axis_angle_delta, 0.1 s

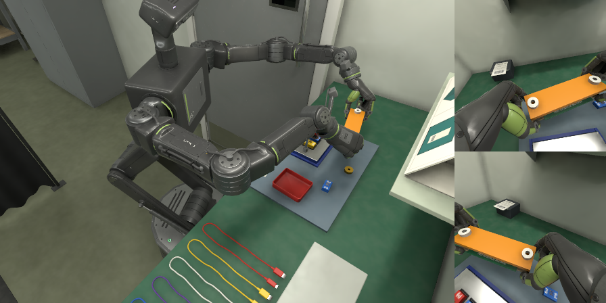R 625 3 136, 7 47 -88, 99 -17 -1, 24, tips 14 19 124, 15 71 125, 6 45 62, -10 42 56, -22 41 51. L 651 164 137, -9 -46 -88, -99 17 1, 24, tips 14 -19 124, 15 -70 125, 7 -45 62, -10 -43 56, -22 -42 51. Base. Camera 490 -731 804, -25 65 -72, 95 32 -4

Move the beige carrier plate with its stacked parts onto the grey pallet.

right position: 2.8 -0.9 -2.1; rotation: 0.08 -0.14 0.99 2.5; gripper: 0.9; thumb: 0.2 1.4 -0.2; index: 0.2 -1.4 -0.3; middle: 0.0 -0.1 0.0; ring: 0.0 0.0 0.0; little: 0.1 -0.1 0.0
left position: 2.1 -0.8 -2.3; rotation: 0.08 -0.14 0.99 2.5; gripper: 0.9; thumb: 0.2 -1.4 -0.3; index: 0.2 1.4 -0.3; middle: 0.0 0.1 0.1; ring: 0.0 0.0 0.0; little: 0.1 0.1 0.0
base: 0.0 0.0 0.0
